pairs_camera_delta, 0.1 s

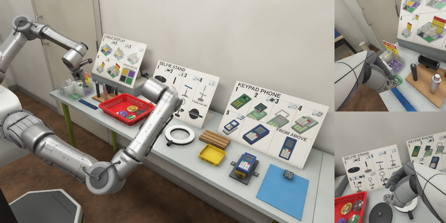R -28 -57 989, -37 26 89, 88 -20 42, 16, tips 16 35 134, 26 67 135, 7 67 135, -11 43 71. L -506 -169 1330, 14 77 62, 54 47 -70, 0, tips 17 -40 135, 18 -57 136, 7 -48 68, -11 -46 60. Base. Camera 705, 5 -85 -52

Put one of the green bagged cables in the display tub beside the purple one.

R: position x=+0 y=+0 z=+0 rotation rx=-0.1 ry=+0.0 rz=+0.0 grip=-1 thumb thumb_x=+0 thumb_y=+0 thumb_z=+0 index index_x=+0 index_y=-1 index_z=+0 ring ring_x=+0 ring_y=+0 ring_z=+0 | L: position x=-45 y=-18 z=+28 rotation rx=-3.4 ry=-1.7 rz=+5.2 thumb thumb_x=+3 thumb_y=-21 thumb_z=-7 index index_x=+4 index_y=+21 index_z=-9 middle middle_x=+0 middle_y=+0 middle_z=+0 ring ring_x=+0 ring_y=+1 ring_z=+0 | base forward=+0 left=+0 turn_left=+0.0
